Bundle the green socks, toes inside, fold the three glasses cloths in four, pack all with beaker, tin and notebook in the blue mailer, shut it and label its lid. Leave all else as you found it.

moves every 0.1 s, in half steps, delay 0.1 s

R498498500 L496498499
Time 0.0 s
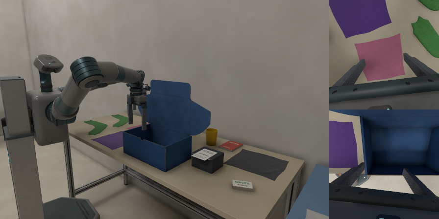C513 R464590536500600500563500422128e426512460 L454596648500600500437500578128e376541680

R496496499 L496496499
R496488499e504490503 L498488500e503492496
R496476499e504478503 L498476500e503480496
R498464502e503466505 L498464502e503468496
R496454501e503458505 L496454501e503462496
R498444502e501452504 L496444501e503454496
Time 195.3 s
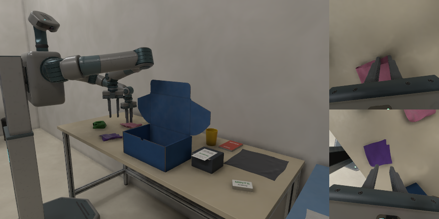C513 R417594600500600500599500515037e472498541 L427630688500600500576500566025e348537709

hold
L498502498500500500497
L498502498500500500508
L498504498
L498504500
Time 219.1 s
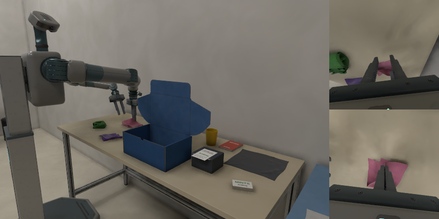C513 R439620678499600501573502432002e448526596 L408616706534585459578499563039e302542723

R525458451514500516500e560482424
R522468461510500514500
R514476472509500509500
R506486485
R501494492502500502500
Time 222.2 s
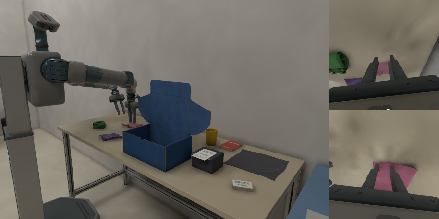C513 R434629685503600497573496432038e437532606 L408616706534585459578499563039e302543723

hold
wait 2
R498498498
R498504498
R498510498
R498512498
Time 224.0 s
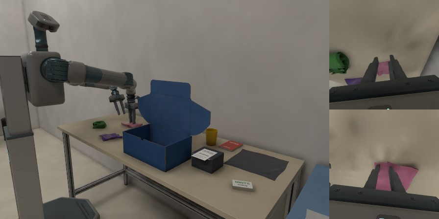C513 R434631685503600498573496431031e437533606 L408616706534585459578499563039e303543723

hold
R503504492498500498497
hold
R505506493498500498496
hold
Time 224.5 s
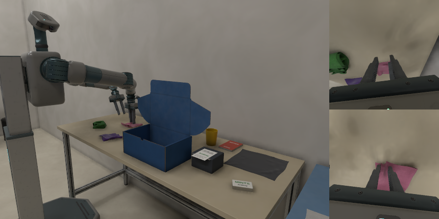C513 R435631685504600497573495431022e436533606 L408616706534585459578499563039e303543723

R503504492498498498497
R505506491
R505506493498500498497
R505506491
R503504492498500498496
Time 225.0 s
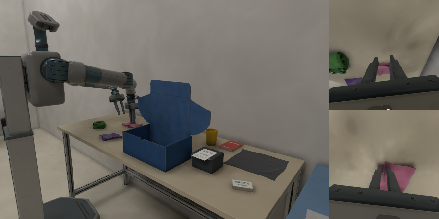C513 R435631684505600496573494432016e436533607 L408616706534585459578499563039e303543723

R505506493498500498500
R503506492498500498497
R505506493498500498500
R503506492498500498497
R505506491498500498500
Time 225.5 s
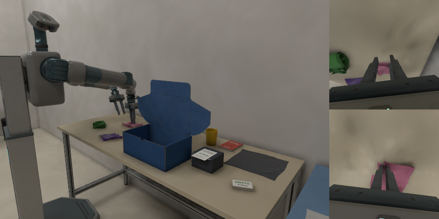C513 R436631684506600495573492432006e436533607 L408616706534585459578499563039e303543723

R505504491498500498500
R505506493498500498500
R503506492498500498495
hold
hold
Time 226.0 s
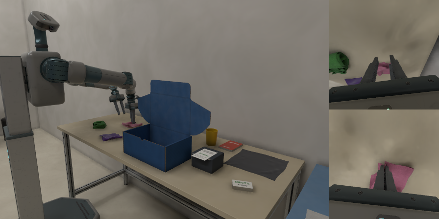C513 R436631683507600494573491432003e436533607 L408616706534585459578499563039e303543723

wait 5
R503492494502500500500
R505482491502500502500
R508464489503500505500
R508450485505500507500
R512442484507500509500
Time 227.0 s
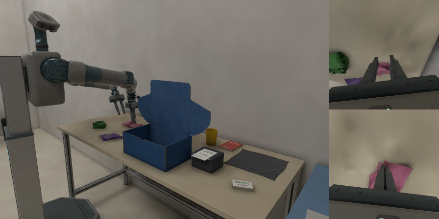C513 R437627682506600495573493432003e440530604 L409616706534585459578499563039e302543723

R515444480508500511500
R518452474510500514500
R523456469514500514500e556478437
R526458461516500516500
R528460458516500516500
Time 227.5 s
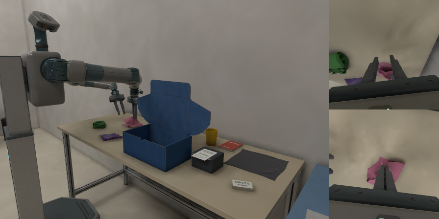C513 R441616677497600503573505432003e452524591 L409616706534585459578499563039e302543723

R528464458514500516500
R528468462512500514500
R520474471508500511500
R513480478507500509500
hold
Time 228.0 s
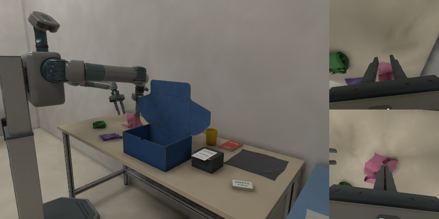C513 R447609670486598513572519433002e461523577 L409616706534585459578499563039e302543723

R503494492
hold
hold
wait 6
R498500498e497498506 Le510500497
Re495496505 Le511496495
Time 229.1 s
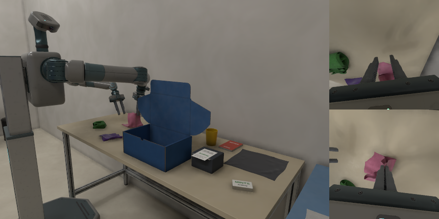C513 R448608669485598514571521433002e462523576 L409616706534585459578499563039e302543723

Re495494507 L498500498e511492494
R501500496e495494507 Le511488494
Re493492507 Le513486492
Re493490507 L500498498500500500500e515484492
Re491488509 Le516482490
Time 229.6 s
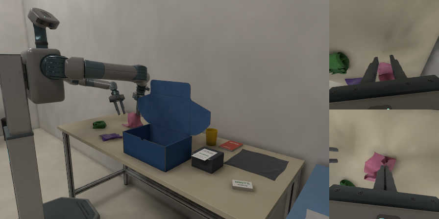C513 R448608669485598514571521433002e461520577 L408616707534585459578500563039e303539722

Re491486509 Le516480490
Re489486508 Le516478488
Re488486510 Le518476488
Re486484510 Le518478486
Re486484510 Le518478486
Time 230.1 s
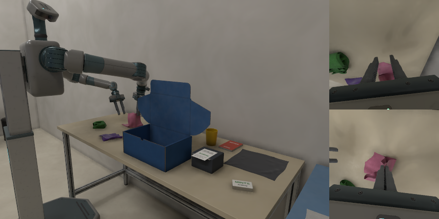C513 R448608669485598514571521433002e459516578 L408616707533585459578500563039e305534720

Re486484510 Le518478486
Re486486510 L499498496e518480486
Re487488508 Le518482488
R498496498e489492508 Le516486488
Re489494506 L498496498e514490490
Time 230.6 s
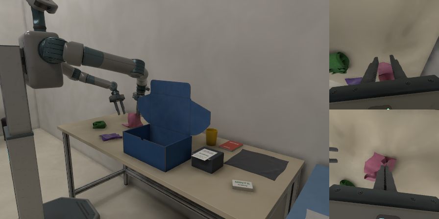C513 R448609669485598514571521433002e457512579 L409616706534585459578500563039e307529718

R498496498 Le513490494
hold
hold
hold
R503496494500498498500 L505496495502496502500
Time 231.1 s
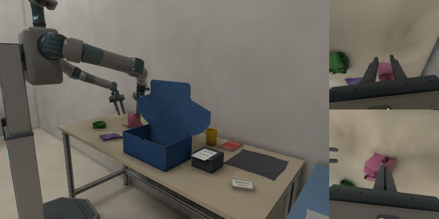C513 R448609669485598514571521433002e456511580 L408616706534585459578500563039e308527717

R508498489500496498500 L508494489503488505500
R514500484499492496500 L514494484507480509500
R521502479499490496500 L517494480510472514500
R524502477497488493500 L521494479510468516500
R526502475497486493500 L520494475512466518500
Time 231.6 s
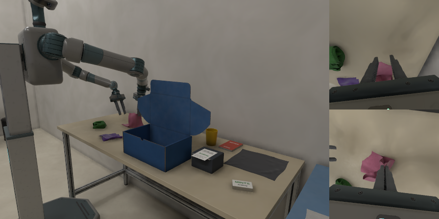C513 R451609666487598512576518437002e457511578 L411616704533589469567502574039e310525718

R524502477497486492500 L522494475512466518500
R524504477497486492500 L522496475512464518500
R524504477497486493500 L524498473510464518500
R522506477497486493500 L524500471510464518503
R519510479497488495500 L529502470508464517500
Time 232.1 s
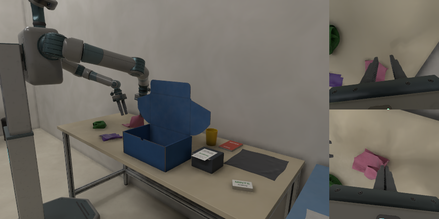C513 R457611662491599508583512446002e458510577 L417616698526595484544503590039e319522717

R517512480497488493500 L531506468508464517500
R517514482497490495500 L533512464508464517500
R517516482497490495500e495504505 L535514465508464517500e582504461
R515518482497490495500 L533514466508466517500
R514516484499490494500 L531512470506468515500
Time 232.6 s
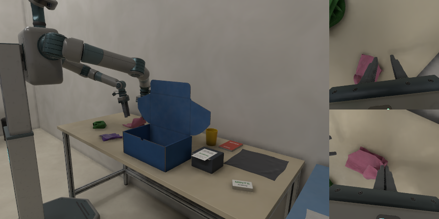C513 R461614658494600505588507452002e458511577 L425619691516599495517502599042e335523711

R510512485499492496500 L522510475505476511500
R508506489 L515506480503482508500
R503502492
L503498494502496502500
hold
